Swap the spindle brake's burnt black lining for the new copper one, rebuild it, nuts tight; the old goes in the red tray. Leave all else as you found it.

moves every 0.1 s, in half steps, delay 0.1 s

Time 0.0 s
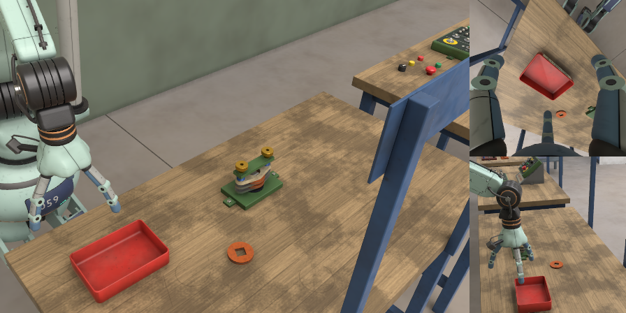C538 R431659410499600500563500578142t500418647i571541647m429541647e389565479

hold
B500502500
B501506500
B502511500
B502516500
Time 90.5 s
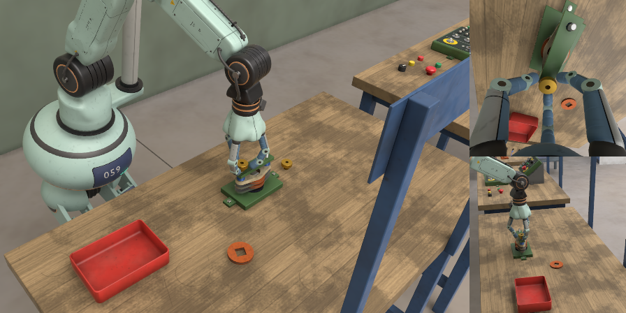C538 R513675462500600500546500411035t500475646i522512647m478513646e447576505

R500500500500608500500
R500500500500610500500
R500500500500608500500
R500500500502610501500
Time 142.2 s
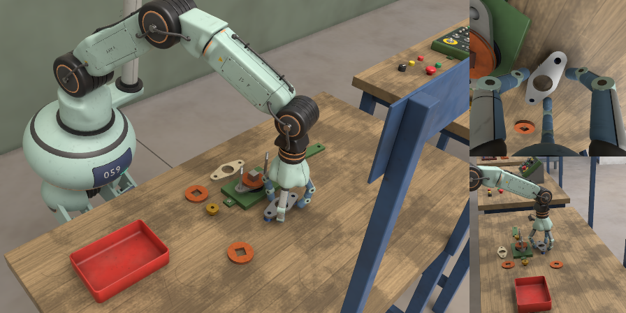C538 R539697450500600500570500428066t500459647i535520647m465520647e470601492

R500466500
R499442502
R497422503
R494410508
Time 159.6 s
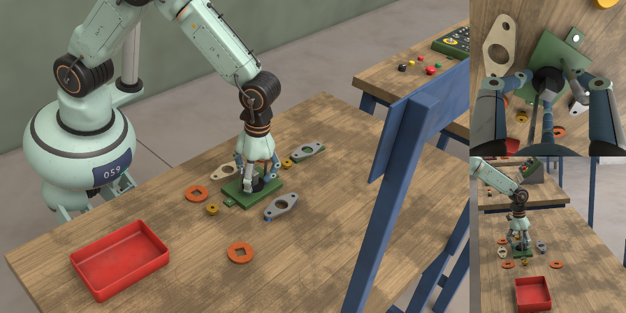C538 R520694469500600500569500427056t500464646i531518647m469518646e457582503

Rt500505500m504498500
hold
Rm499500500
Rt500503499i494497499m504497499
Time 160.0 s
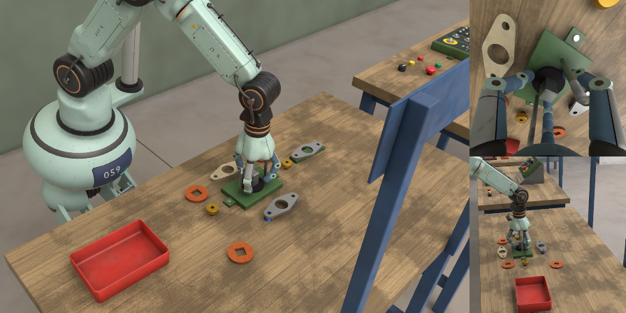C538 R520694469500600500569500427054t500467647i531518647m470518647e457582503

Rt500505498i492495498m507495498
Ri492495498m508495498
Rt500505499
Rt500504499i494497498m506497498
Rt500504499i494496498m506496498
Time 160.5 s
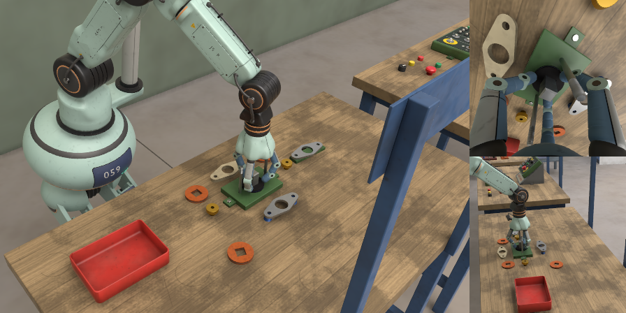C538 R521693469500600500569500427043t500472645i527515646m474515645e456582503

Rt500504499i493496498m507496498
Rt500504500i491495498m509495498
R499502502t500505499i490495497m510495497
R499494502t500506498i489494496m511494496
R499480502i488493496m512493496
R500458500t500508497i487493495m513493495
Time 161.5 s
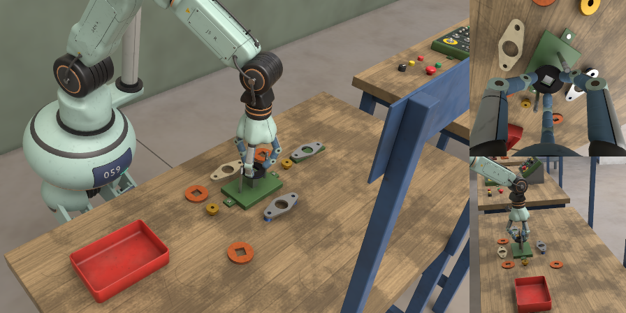C538 R520680469500600500568500427042t500473646i526515646m474514646e452579506

R498444499t500512495i482490492m518490492
R489456491t500513495i481489491m519490491
R478468479t500514494i480489490m520489490
R460478461t500515494i479488490m521488490
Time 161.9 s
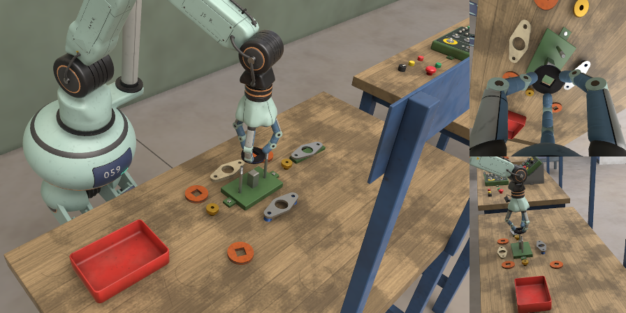C538 R519669468500600500568500427042t500473646i526514646m474514646e448575508

R443488444t500516493i478488489m522488489
R432494435t500517493i477487488m523487488
R429498432t500518492i476486487m524487487
R429498432
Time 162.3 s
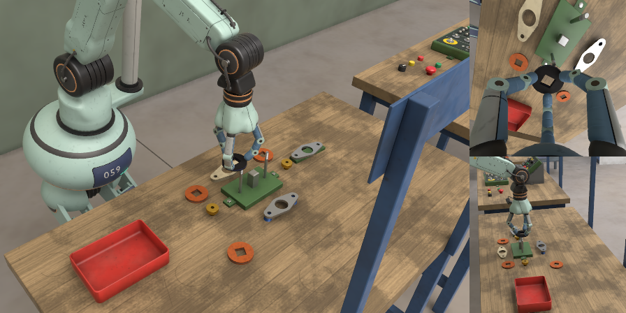C538 R506667456500600500568500427042t500473646i526515646m474514646e442573506

R428500431
R426500430
R426500430
R428500431
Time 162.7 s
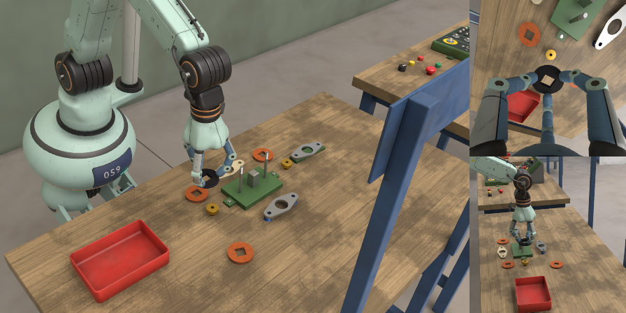C538 R490667440500600501568500427042t500473645i526514646m475514646e438573503

R429500429
R430500431
R428500431
R428500431
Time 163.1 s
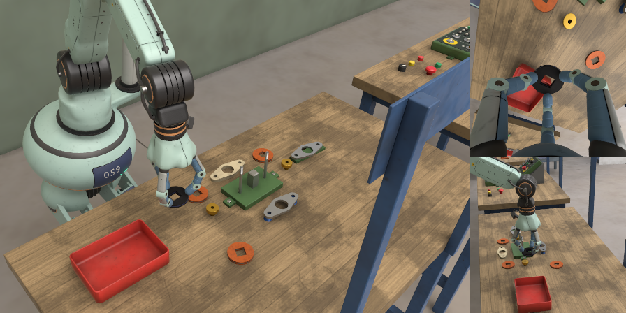C538 R474667425500600501568500427042t500473645i526514646m475514646e435574497

R429498432
R434500436
R441504442
R454522456
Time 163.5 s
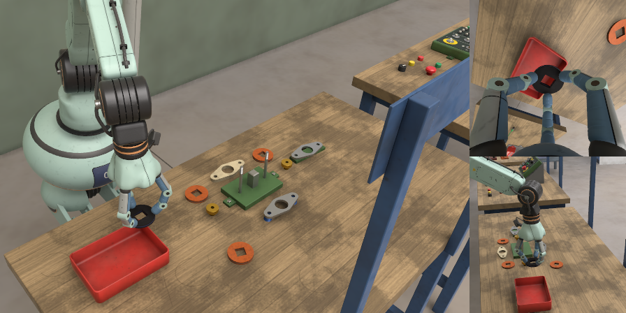C538 R459667410500600501568500427042t500473645i526514646m475514646e432577489

R466540469
R478556479
R489564488
R497554495
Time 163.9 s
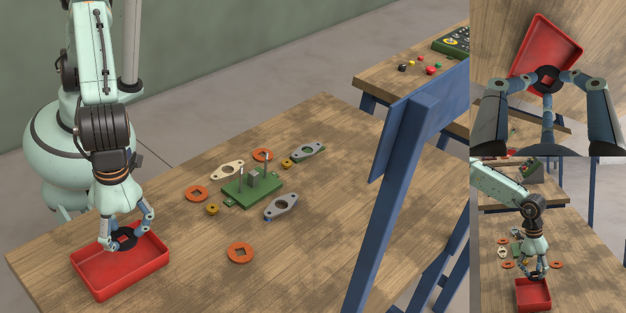C538 R453677404500600501568500427042t500473645i526514646m475514646e431581482

R498536499
R500516500
hold
hold
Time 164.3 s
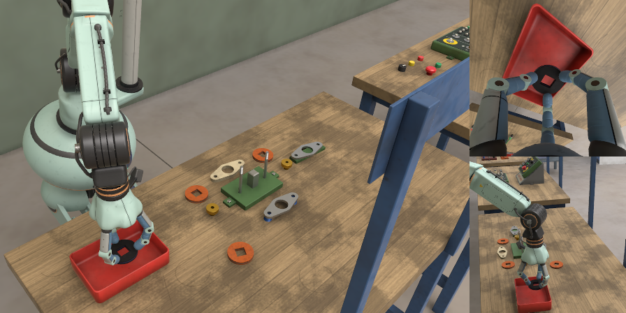C538 R452684404500600500568500427042t500473645i526514646m475514646e432583479

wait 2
R492504506
R485512511
R488526508
R495538503
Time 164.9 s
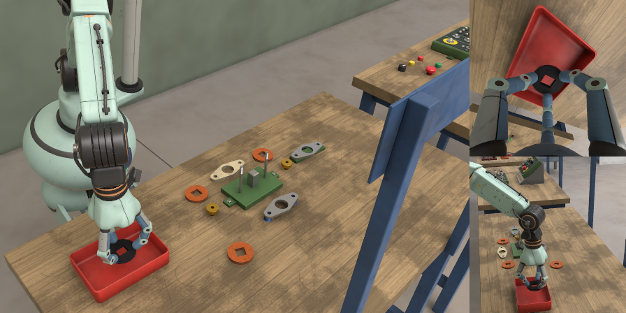C538 R451685405500600500568500427042t500473645i526514646m475514646e431583480

R500542500
R500540500
R499530502
R500520500
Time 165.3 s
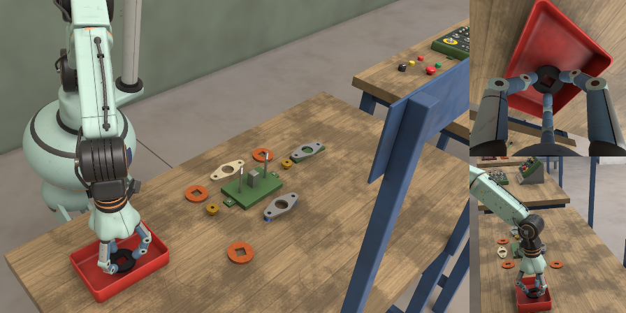C538 R450694405500600501568500427042t500473645i526514646m475514646e432585477

Rt500512495i482490492m518490492
Rt500500499i494497498m505498498
Rt500492501i504503500m495503500
Rt500491502i505504501m494504501
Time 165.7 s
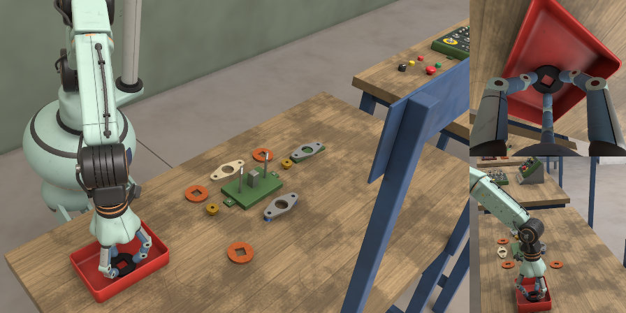C538 R450696405500600500568500427042t500472645i526514646m475514646e433586476

Ri506505501m493505501
Rt500496501i504503501m496503501
Rt500499500i501501500m499501500
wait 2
R500484500
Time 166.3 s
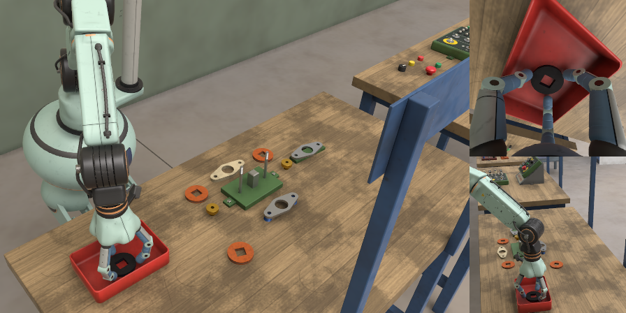C538 R450696405500600500568500427057t500464647i531518647m469518647e433586476

R500464500
R503444503
R510436503
R535446506500506500500
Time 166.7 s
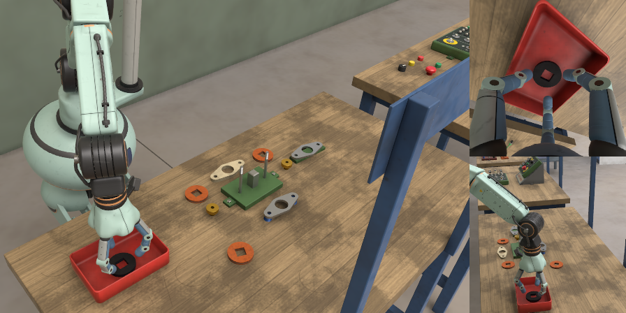C538 R451689405500600500568500427057t500464647i531518647m469518647e432583479

R560468509500514500500
R582486514500520500500
R599496519500522500500
R608500518500522500500
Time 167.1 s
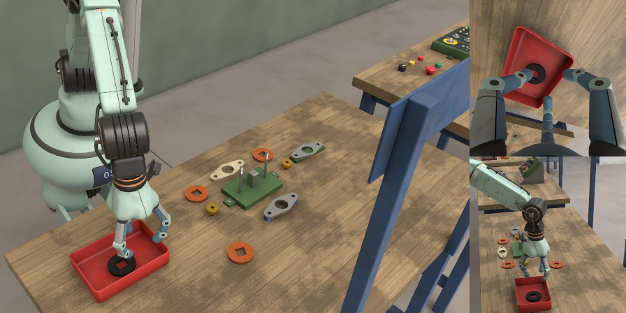C538 R462681407500600500561500421057t500464647i531518647m469518647e435582482

R608502518501522498500
R605500518500520497500
R605502518498520499500
R607506519500522500500
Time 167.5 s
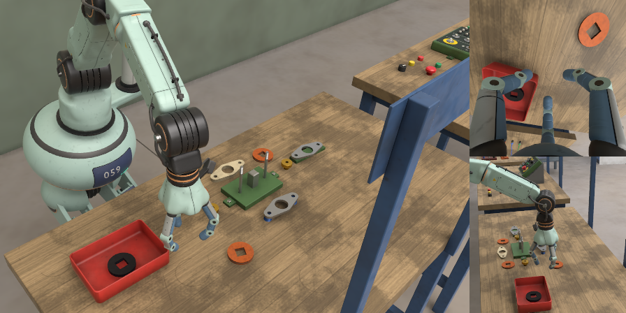C538 R486681411500600500548500412057t500464647i531518647m469518647e444587482

R604514517501522498500
R586530513500518497500
R568542513500514497500
R540542508500510500500
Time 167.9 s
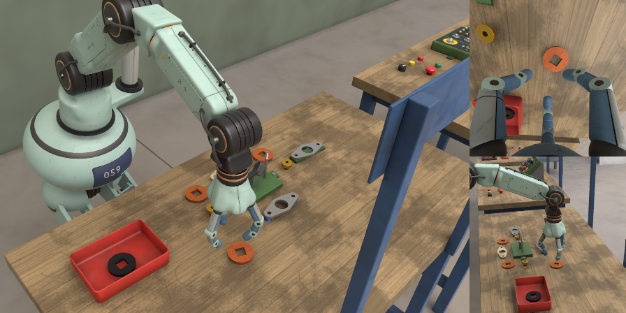C538 R508684415500600500533500406057t500464647i531518647m469518647e455596480

R517534501
R504520498
R500506500500500497500
hold
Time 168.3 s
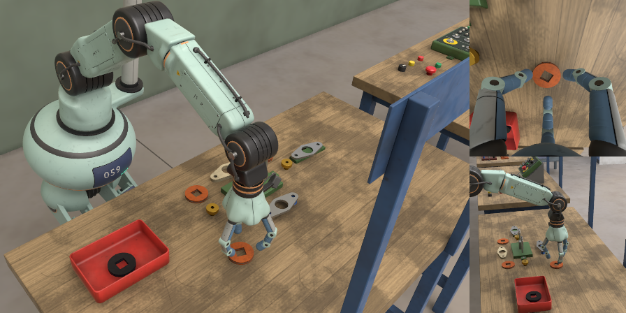C538 R513692416499600500529500404057t500464647i531518647m469518647e459601478

hold
R497508500500502500500
R494518500
R494522500500502500500
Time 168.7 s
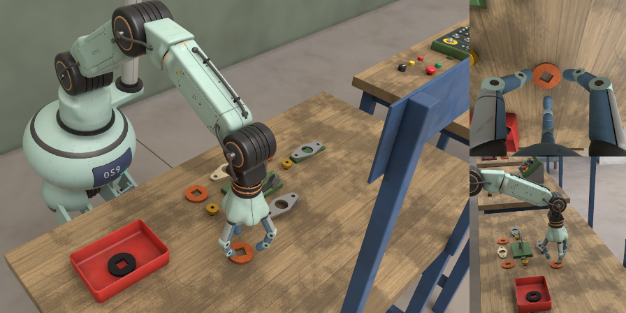C538 R513692416500600500528500404057t500464647i531518647m469518647e459601478

R497522500
R497518500
R500514500
hold
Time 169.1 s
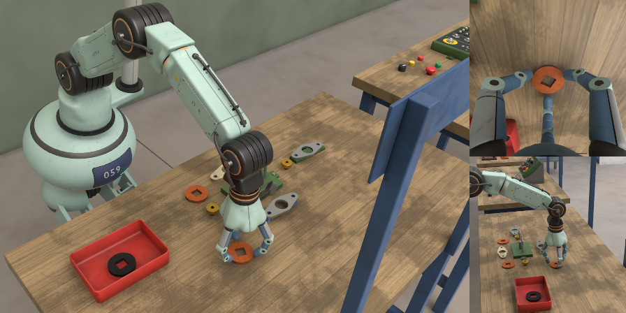C538 R512697416500600500527500404057t500464647i531518647m469518647e459602478

R500502500
Rt500506500i496497500m504497500
hold
Rt500506500i496497500m504498500
